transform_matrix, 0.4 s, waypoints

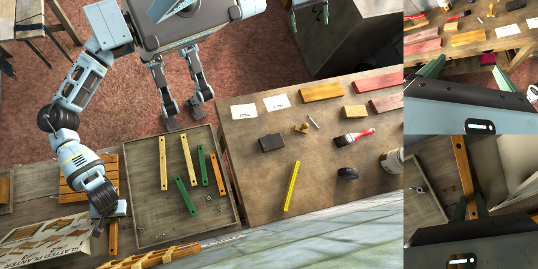R 607 -520 30, 23 -25 -94, -35 -92 15, 22. L 255 520 183, 81 -11 -58, -39 -84 -39, 110. Base. Camera 730 -250 964, -28 17 -94, 44 90 3
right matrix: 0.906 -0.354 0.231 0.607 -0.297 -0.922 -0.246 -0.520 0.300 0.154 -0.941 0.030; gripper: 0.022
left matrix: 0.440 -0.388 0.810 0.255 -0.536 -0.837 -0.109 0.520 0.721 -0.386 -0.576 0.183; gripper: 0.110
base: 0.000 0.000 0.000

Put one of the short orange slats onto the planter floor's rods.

right matrix: 0.928 -0.245 0.282 0.611 -0.214 -0.967 -0.136 -0.493 0.306 0.066 -0.950 0.032; gripper: 0.000
left matrix: 0.440 -0.388 0.810 0.255 -0.536 -0.837 -0.109 0.520 0.720 -0.386 -0.576 0.183
